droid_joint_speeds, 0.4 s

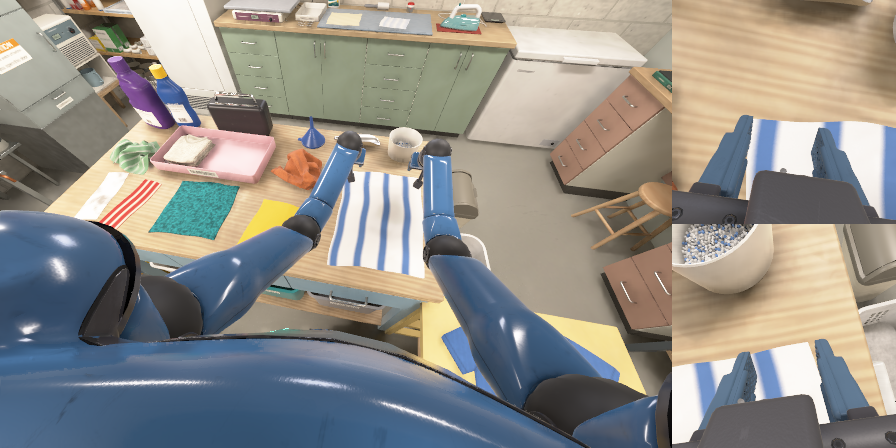R joints -5 44 59 -3 -68 6, 802 -163 78, 57 0 -82, -1 -100 0, 54. L joints -12 43 62 -7 -71 12, 783 94 76, 56 0 -83, 0 -100 0, 54. Torso joints 698. Base. Camera 98 14 709, 52 11 -85, 21 -98 0

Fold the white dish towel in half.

[-0.01, 0.02, -0.10, -0.01, 0.08, 0.01, 0.43, 0.00, 0.02, -0.08, 0.00, 0.06, 0.01, 0.42, 0.000, 0.000, 0.000, 0.000]
